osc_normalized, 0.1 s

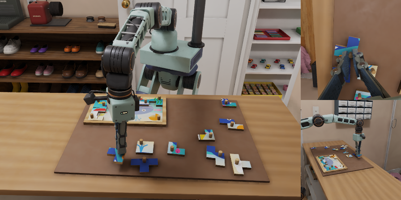R 717 160 72, 4 -3 -100, -72 -70 0, 10. Base. Camera 1217 507 618, -76 -37 -54, -44 90 0

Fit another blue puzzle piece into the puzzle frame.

[-0.062, -0.053, 0.023, 0.003, -0.002, 0.105, 1.00, 0.000, 0.000, 0.000]
